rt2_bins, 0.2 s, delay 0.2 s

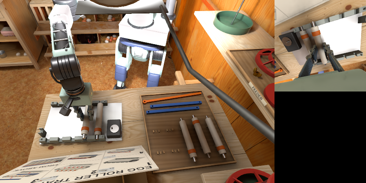R 595 -68 53, 0 0 -100, 34 -94 0, 24. Base. Camera 871 215 662, -60 -15 -78, -29 96 4

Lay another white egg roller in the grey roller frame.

0 128 128 124 128 128 128 219 128 128 128
